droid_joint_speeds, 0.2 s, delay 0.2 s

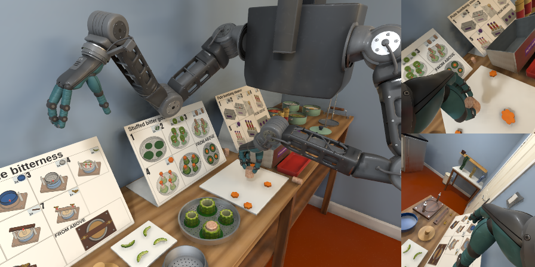R joints 45 20 -11 100 21 -103 14, 621 -265 1224, 0 0 -100, 100 0 0, 96, tips 15 -12 123, 21 106 124, 4 106 125, -13 107 122. L joints 18 29 -81 127 37 -66 -23, 127 -64 926, 0 1 -100, 31 95 0, 26, tips 15 -26 124, 24 -67 126, 6 -68 125, -10 -42 56. Torso joints 495. Camera 888 315 1427, -71 -58 -40, -63 77 0

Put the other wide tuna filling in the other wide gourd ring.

[0.00, 0.00, 0.00, 0.00, 0.00, 0.00, 0.00, 0.00, 0.000, 0.000, 0.000, 0.000, 0.000, 0.000, 0.000, 0.000, 0.000, 0.000, 0.000, 0.000, 0.34, -0.23, 0.24, -0.53, 0.54, 0.00, -0.36, 0.88, 0.000, 0.000, 0.000, 0.000, 0.000, 0.000, 0.000, 0.000, 0.000, 0.000, 0.000, 0.000, 0.000]
